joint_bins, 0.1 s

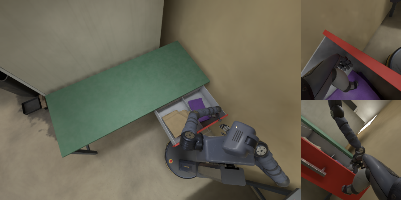R joints -59 45 -4 120 10 25 10, 257 -219 814, 55 37 -75, 61 42 67, 75, tips 15 2 124, 21 91 125, 4 92 125, -13 92 122, -27 90 109. L joints 51 -16 -93 47 59 -55 -10, 422 -182 698, -7 34 -94, -20 92 35, 47, tips 15 -16 125, 21 -78 125, 4 -78 125, -12 -79 122, -28 -80 109. Torso joints 723. Base. Camera -49 484 2183, 38 2 -92, 8 -100 1

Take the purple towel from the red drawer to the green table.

128 128 128 128 128 128 128 199 128 128 128 128 128 128 128 128 128 128 128 128 128 128 128 128 128 128 128 128 128 128 113 128 128 128 128 128 128 128 129 128 128 130 128 128 130 128 128 128 128 128
